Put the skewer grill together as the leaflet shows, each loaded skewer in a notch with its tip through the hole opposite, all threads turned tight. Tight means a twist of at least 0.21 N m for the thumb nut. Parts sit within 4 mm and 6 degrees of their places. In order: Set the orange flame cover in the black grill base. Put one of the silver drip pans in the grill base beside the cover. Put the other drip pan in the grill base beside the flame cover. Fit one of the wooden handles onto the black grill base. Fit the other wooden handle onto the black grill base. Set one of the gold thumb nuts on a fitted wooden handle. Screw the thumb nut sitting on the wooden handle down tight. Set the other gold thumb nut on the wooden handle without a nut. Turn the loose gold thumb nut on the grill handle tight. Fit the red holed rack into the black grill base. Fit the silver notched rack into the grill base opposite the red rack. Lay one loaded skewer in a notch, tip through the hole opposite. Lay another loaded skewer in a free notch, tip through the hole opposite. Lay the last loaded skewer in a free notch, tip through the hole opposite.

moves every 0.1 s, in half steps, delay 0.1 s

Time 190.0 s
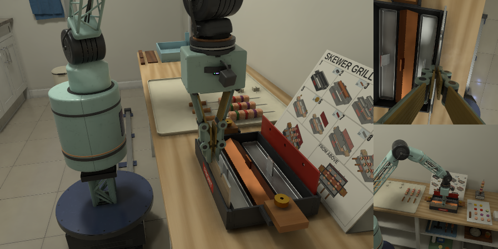C527 R513599404500600501402500482003e458443480

hold
R502502500500500500514
hold
hold
R500502500
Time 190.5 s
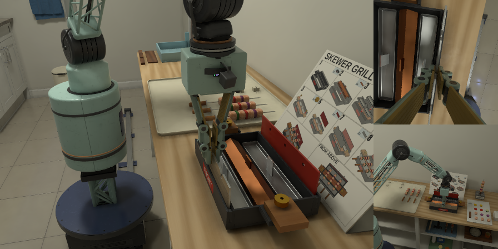C527 R514600405500600500402500482013e458443480

hold
hold
R500496500
R500480500
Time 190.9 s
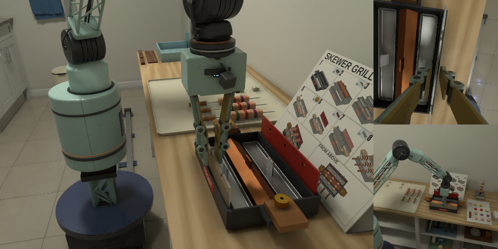C527 R514600405500600500402500482020e458443480

R501460504500496500500
R501440529498484500500
R502432559496470499520
R504442592496454499500
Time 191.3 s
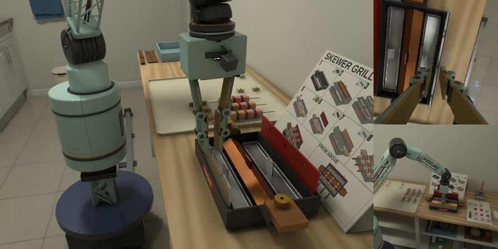C527 R514590408500600499403500474020e456439484

R504464614496442499500
R506484627496434497500
R506490631497432495500
R506502629499434496500
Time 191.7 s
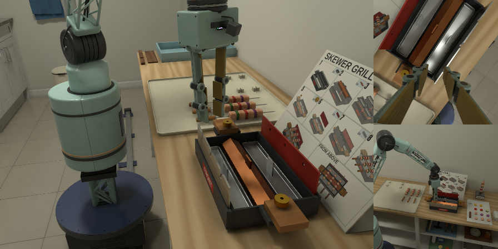C527 R515583433504600495424499435040e450427503

R506510629501434496500
R506518629501434496500
R506524629501434494500
R506532627503434494500
